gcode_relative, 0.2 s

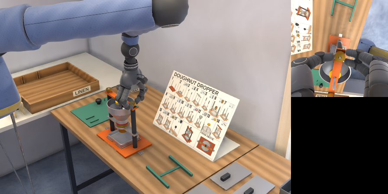R 601 -284 243, -1 1 -100, -100 -6 1, 28, tips 0 -26 158, 15 25 160, -15 25 160. Base. Camera -269 -1366 1036, 58 66 -48, 74 -67 -3

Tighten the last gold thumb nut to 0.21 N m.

G91 G1 X-0.2 Y0.4 Z-0.9 A0.0 B0.1 C20.8 S28.1
